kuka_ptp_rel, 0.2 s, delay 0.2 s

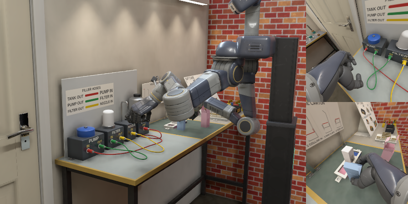R joints 71 -10 -58 112 -37 -62 90, 464 -345 67, 64 2 -77, 3 -100 0, 34, tips 15 21 125, 24 70 126, 7 71 125, -10 40 60, -22 41 54. L joints 67 73 -94 126 32 -90 112, 454 246 171, 26 -23 -94, -67 -75 0, 18, tips 17 -24 107, 17 -70 108, 7 -43 74, -10 -41 66, -21 -39 59. Torso joints 628. Base. Camera -215 1529 534, 41 -89 -18, -91 -42 1

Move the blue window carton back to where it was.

R: PTP_REL {A1 -0.20, A2 1.11, A3 -0.97, A4 1.05, A5 0.34, A6 -2.15, A7 0.22}
R: GRIP(19.5)
L: GRIP(18.4)
